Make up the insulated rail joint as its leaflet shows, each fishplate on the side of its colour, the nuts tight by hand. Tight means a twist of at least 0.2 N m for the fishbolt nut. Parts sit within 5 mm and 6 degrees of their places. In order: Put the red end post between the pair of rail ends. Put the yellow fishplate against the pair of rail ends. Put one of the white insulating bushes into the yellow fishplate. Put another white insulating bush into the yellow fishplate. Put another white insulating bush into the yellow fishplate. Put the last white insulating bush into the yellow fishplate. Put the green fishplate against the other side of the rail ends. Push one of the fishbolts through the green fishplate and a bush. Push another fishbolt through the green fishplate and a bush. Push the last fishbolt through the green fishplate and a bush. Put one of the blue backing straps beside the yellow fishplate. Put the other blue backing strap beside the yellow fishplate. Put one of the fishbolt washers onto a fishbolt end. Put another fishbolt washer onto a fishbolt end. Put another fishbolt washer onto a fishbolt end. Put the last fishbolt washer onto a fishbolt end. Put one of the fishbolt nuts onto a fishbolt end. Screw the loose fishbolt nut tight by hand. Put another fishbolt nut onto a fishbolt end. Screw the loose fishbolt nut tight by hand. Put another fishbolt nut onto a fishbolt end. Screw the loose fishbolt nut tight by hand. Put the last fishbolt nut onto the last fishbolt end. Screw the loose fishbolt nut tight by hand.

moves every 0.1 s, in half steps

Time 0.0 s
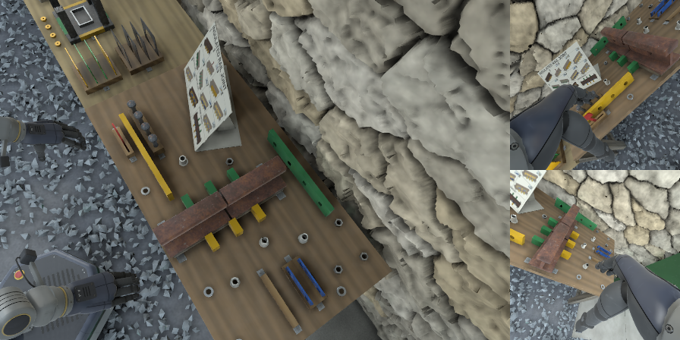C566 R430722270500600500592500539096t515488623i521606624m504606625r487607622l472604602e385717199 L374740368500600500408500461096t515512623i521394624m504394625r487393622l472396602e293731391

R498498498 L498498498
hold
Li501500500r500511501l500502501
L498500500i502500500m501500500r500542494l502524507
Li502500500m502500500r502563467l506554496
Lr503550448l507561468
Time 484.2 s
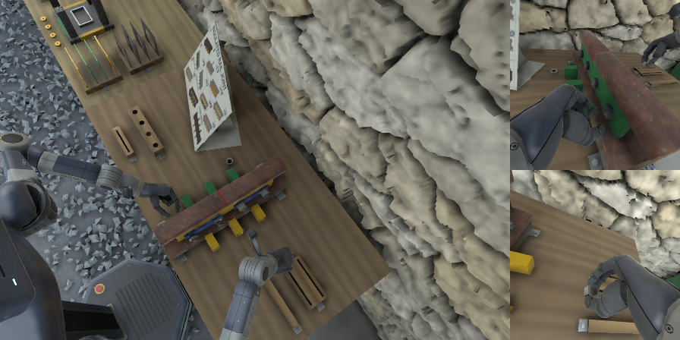C566 R537795304486597518596509527020t515527624i524562625m506564625r490543556l478542551e500744210 L449796340540571441417500445009t515470624i515435626m506457574r490460566l479461560e331751373

R430482503518526542500t500518495i499493498m500490496e495510492
R430482503518526544500t500520494i499492498m500489495e491520489
R428484503518524544500t501521493e489526489
R428484501518524544500t500517495i498494498m499490496e487528487
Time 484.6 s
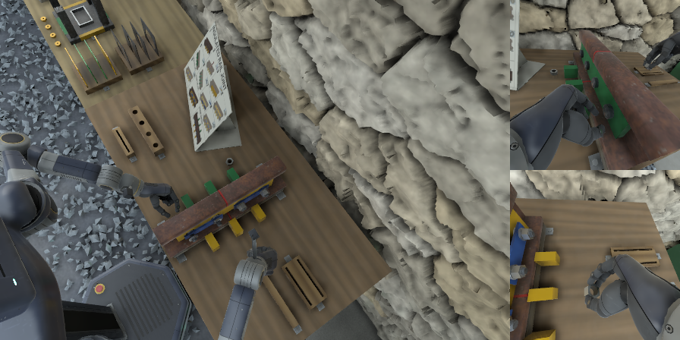C566 R520791306461585536592537512019t514528624i524561625m506564625r490543556l478542551e498748208 L449796340539571441417500445009t515470624i515435626m506457574r490460566l479461560e331751373

R428484501518526544500t501519494i498493497m499489495e482532486
R426486503518526544500t501520494m499488495e479538486
R426490503518524544500m500488495e474544484
R426496503518524544500t500514496i499496499m500491497e468550483
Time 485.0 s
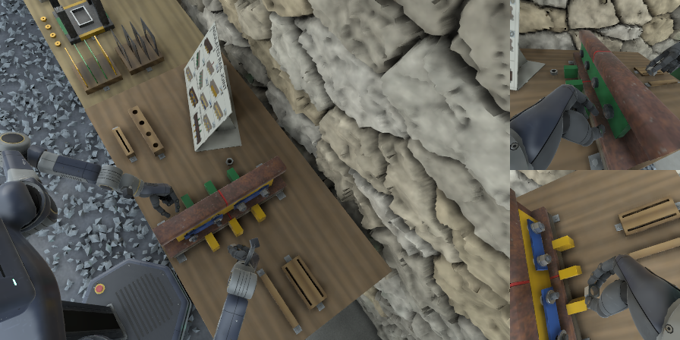C566 R503787307445562556576565502019t514528624i524561625m505564625r490543556l478542551e493757204 L449796340539571441417500445009t515470624i515435626m506457574r490460566l479461560e331751373

R424502502518524542500t500515496i499495499e460556482
R424514502518524542500t500514496e448564479
R424524504518524544500t500515496m500490496e434572480
R422538504518526544500t500514496m500491496e416578482
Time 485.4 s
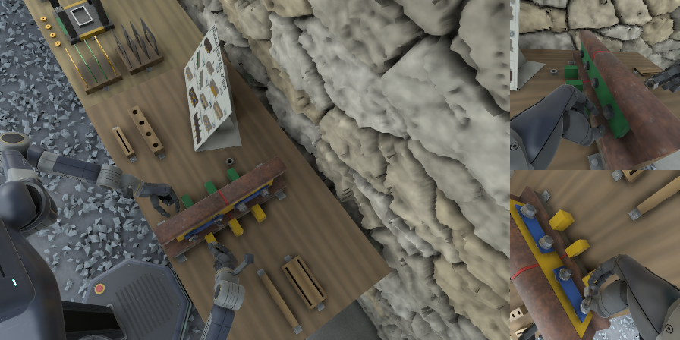C566 R489789309442537572554584501019t514528624i524562625m505564626r490543556l478542551e481771199 L449796340539571441417500445009t515470624i515435626m506457574r490460566l479461560e331751373

R424548504518524542500t500515496m500490496e400578484
R438544502515520533500e408562489
R456532502510514523500t501517495i499493498m500489496
R476516500505506514500t501519494m500488495 L500500498
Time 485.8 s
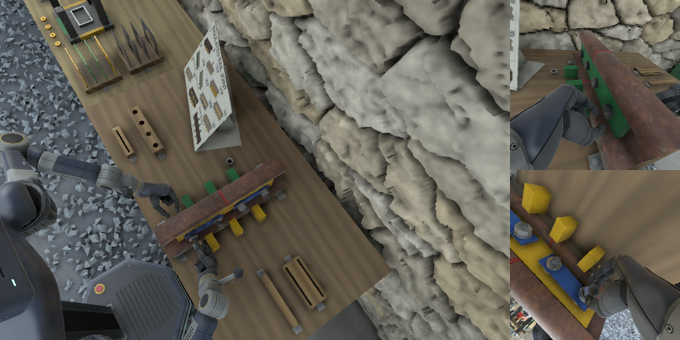C566 R475798311448511585530595505019t514528624i524561625m505564625r490543556l478542551e461785197 L449796340539571441417500445009t515470624i515435626m506457574r490460566l479461560e331751373

Rt501517495m500489495
Rt500514496i499496498m500491496
hold
R498500498
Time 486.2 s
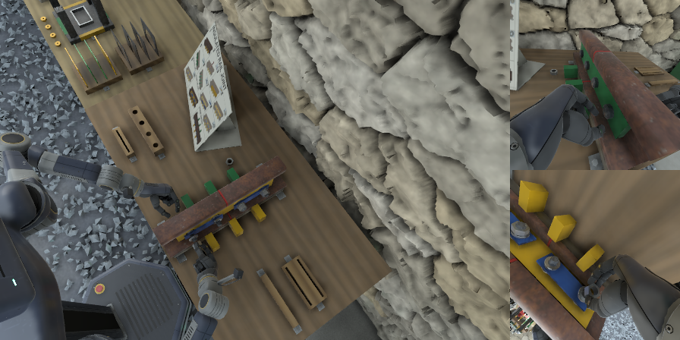C566 R475798310448511585529596505019t514528624i524562625m505564625r490543556l478542551e460785197 L449797340539571441417500445009t515470624i515435626m506457574r490460566l479461560e331752373

R496500504502498502500i499495499 L503500492
R497502508504496504500 L507500487
R497502508504496502500 L511502485
R495500509 L511502485
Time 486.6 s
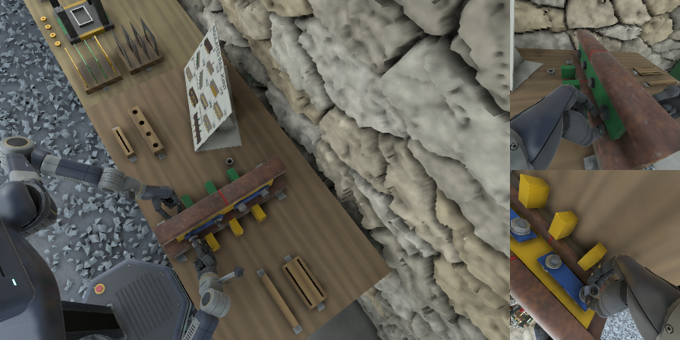C566 R474799312446508584527596508019t514528624i524561625m505564625r490543556l478542551e460786198 L451797338539571441417500445009t515470624i515435626m506457574r490460566l479461560e332756372

R491498511 L505502489
R491498511500500500500
R493498507495500509500
R496500502488500517500
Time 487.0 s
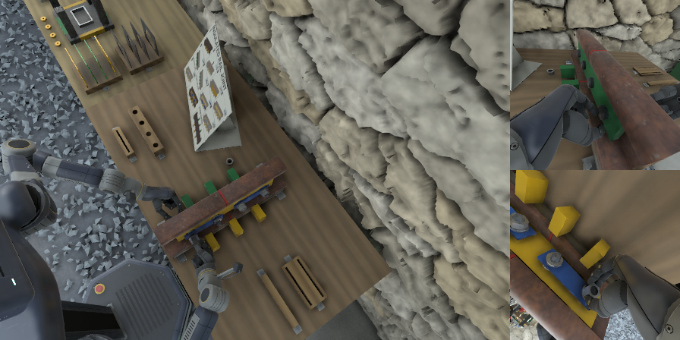C566 R473799315445508583525597507019t514528624i524561625m505564625r490543556l478542551e462786200 L451797338540571441417500444009t515470624i515435626m506457574r490460566l479461560e333758371

R498500500484500524500
R498500500483500528500
R498500500481500528500t501514496
R498500500481500528500
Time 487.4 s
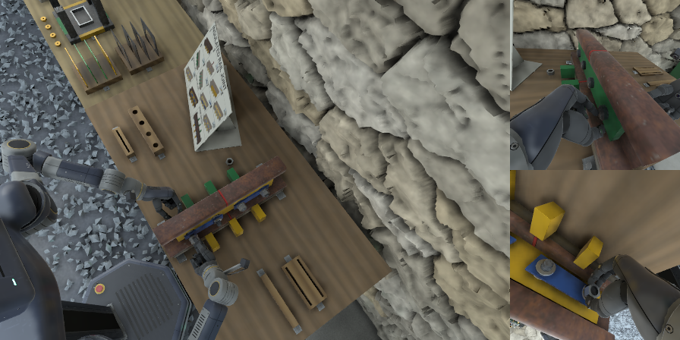C566 R473799315444509582503600492019t514528624i524561625m505564625r490543556l478542551e469783204 L451797338540571442417500444009t515470624i515436626m506457574r490460566l479461560e333758371

R498500498481500528500t502516496i499494498m500489496 Li500500499
R498500498481500528500t502518495i498493498m500488495e532482517
R498500500486500521500t502516496i499494498m500489496
R498500500489500515500t501514496i499495498m500490496
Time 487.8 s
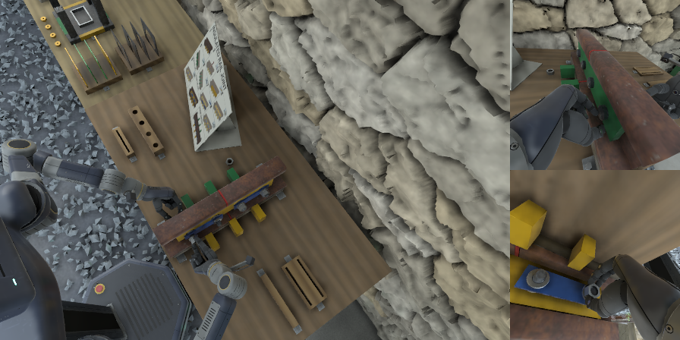C566 R473799315442508581484597479019t514528624i524561625m505564625r490543556l478542551e475780207 L451797338540571442417500444010t515470624i515435625m506457574r490460566l479461560e333758371

R498498498495500509500t501515496 L497498494
Rt501514496i499496499 Li500501501
Rt501516496i498494499
Rt502518495i498493498m500488495
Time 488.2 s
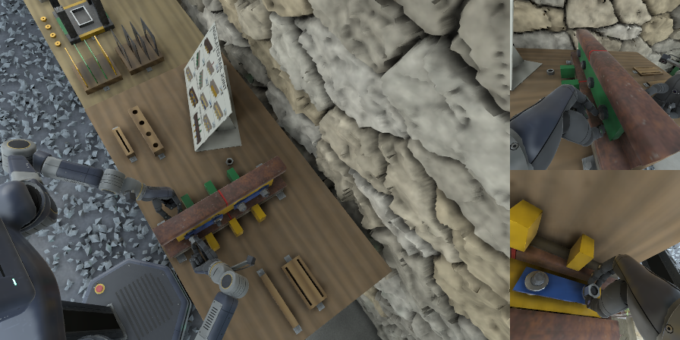C566 R472799315442508581482596478019t514528624i524561625m505564625r490543556l478542551e476780208 L451797337540571442417500444010t515470624i515435626m506457574r490460566l479461560e333758371

Rt501514496i499494498m500491496
Rt500505499i500498499m500497499
Rt500499500i500501500m500501500
Rt500498500i500502500m500502500
Rt500496500i500503500m500503500
Rt500496500i500504500m500504500
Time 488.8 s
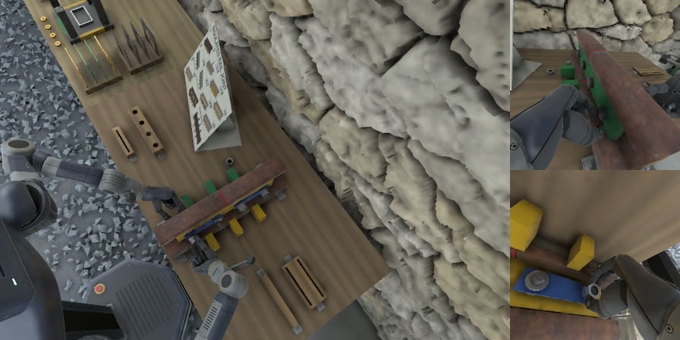C566 R472799315442508581482596478024t514526624i524564625m505567625r490543556l478542551e476780208 L451797337540571442417500444010t515470624i515435626m506457574r490460566l479461560e332758371

Rt500495500i500509500m500506500r500498504l501498502 Li501502499
Rt501497500r500499503l500499503
Ri500505500m501502500r500498507l501498505
Rr500499504l500499503
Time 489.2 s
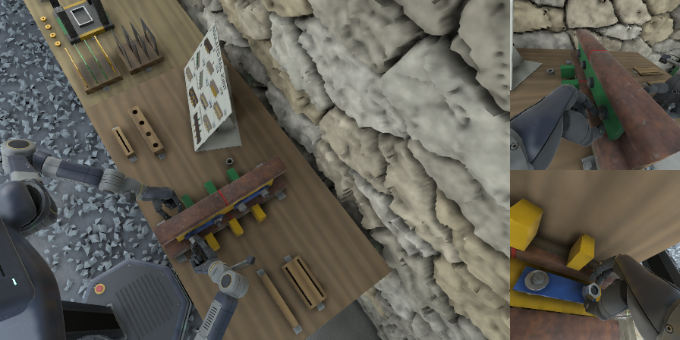C566 R472799315442508581482596478036t515521624i524572625m506572625r490542560l478540554e476780208 L451797337540571442417500444009t515470624i515436625m506457574r490460566l479461560e333758371

R498500498500500498500r500500504
R496496498501500490500r500500502l500500502
R496494500504500480500r500500502 Li500501500
R496492500505498473500r500500502
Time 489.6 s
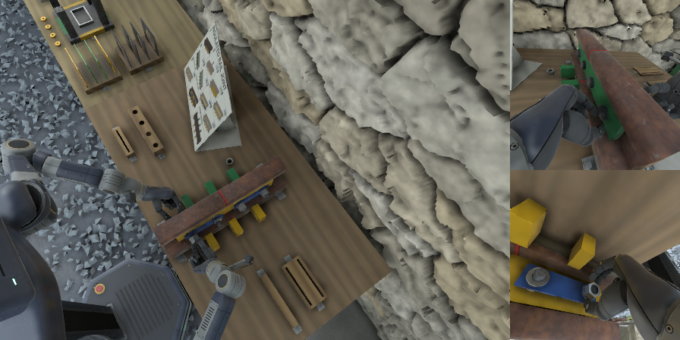C566 R472799315443511581490597479036t515521624i524573625m506572625r490541564l478540557e476780208 L451797337540571442417500444009t515470624i515436625m506457574r490460566l479461560e333758371

R494492501505498473500r500500502l500500502
R494494501505500473500r500499501
R492492499504500476500r500499501e503494490
R481486490503500486500e501494486
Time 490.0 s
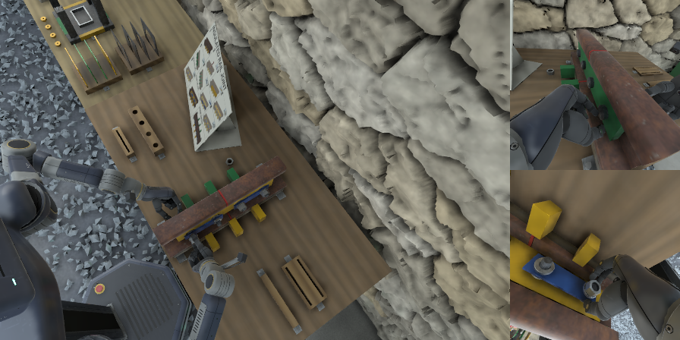C566 R471797316445520581510598482036t515521624i524573625m506572625r490540566l478540559e476779206 L451797337540571442417500444009t515470624i515436625m506457574r490460566l479461560e333758371

R472478481
R472472481i499498500
R479468486500500500500
R496464496i498493499
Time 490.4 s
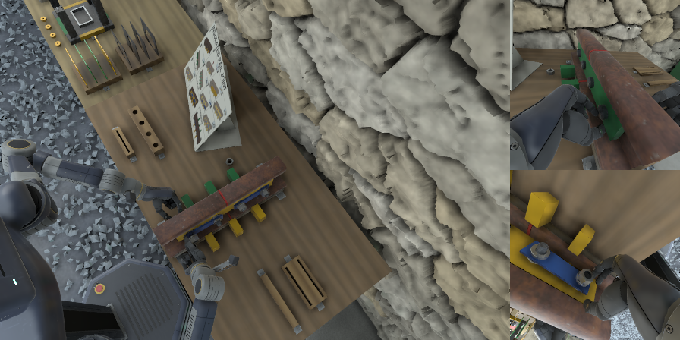C566 R465792313446521581512598482038t515521624i524577626m506572625r490540566l478540559e475778203 L451797337540571442417500444009t515470624i515436625m506457574r490460566l479461560e333758371

R511466507i499492499
R526474516i500493499
R534484521i501496500 Li500502500
R537500525
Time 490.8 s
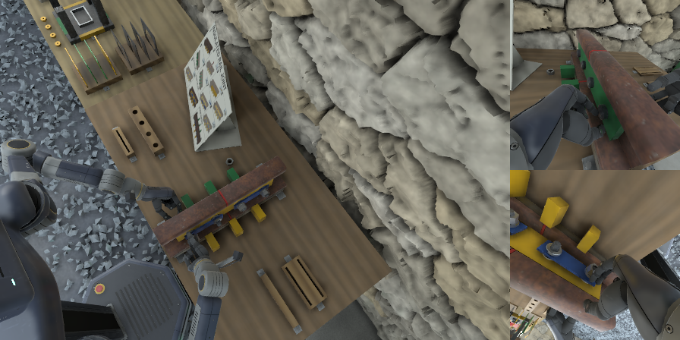C566 R470786316446521581512598482034t515521624i523569625m506572625r490540566l478540559e481775207 L451797337540571442417500444009t515470624i515436625m506457574r490460566l479461560e333758371

R532510521i501502500
R528522521i500503500m501504501
R516534517i500503500m501507502e499504508
R498538504m501510503e490510497
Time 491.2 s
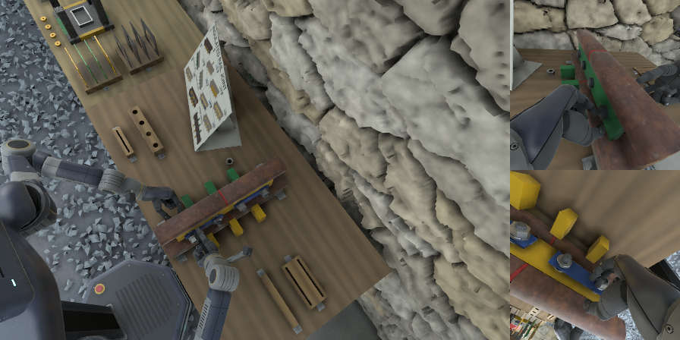C566 R476790319446521581512598482032t515521624i524571625m506566623r490540566l478540559e483774210 L451797338540571442417501444009t515470624i515436626m506457574r490460566l479461560e333758371

R483534494m501510503
R470524483m500508501 Li500500499
R461516476
R459502472m499500500 Li500500499
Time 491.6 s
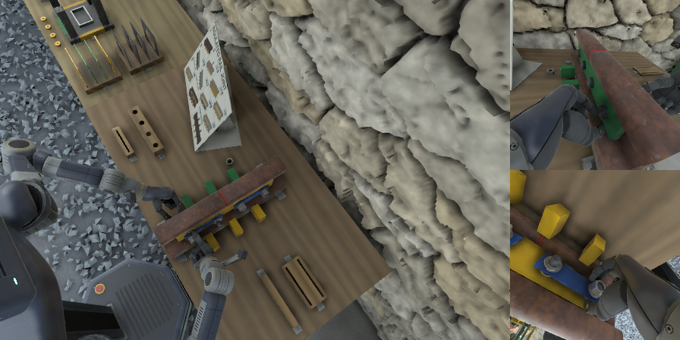C566 R472796318446521581512598483039t515521624i524572625m508579626r490540566l478540559e477778207 L451797338540571442417500444009t515470624i515436625m506457574r490460566l479461560e332758371

R465490473m499496500
R472478481m499495499 Li500500501
R481470488i499495500
R496464496i499493499
